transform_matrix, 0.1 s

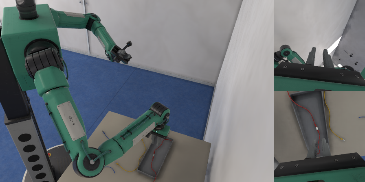R 494 -441 86, 1 0 -100, -65 76 -1, 15. L 452 -125 421, -2 -87 48, -69 36 62, 22. Camera 95 -1058 988, 32 71 -63, 92 -39 3
right matrix: -0.760 -0.650 0.011 0.494 -0.650 0.760 0.001 -0.441 -0.009 -0.006 -1.000 0.086; gripper: 0.015
left matrix: 0.720 -0.694 -0.018 0.452 0.325 0.360 -0.874 -0.125 0.613 0.624 0.485 0.421; gripper: 0.022

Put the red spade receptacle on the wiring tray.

right matrix: -0.760 -0.650 0.010 0.481 -0.650 0.760 0.003 -0.431 -0.009 -0.004 -1.000 0.127
left matrix: 0.720 -0.694 -0.018 0.453 0.325 0.360 -0.875 -0.125 0.613 0.624 0.484 0.421
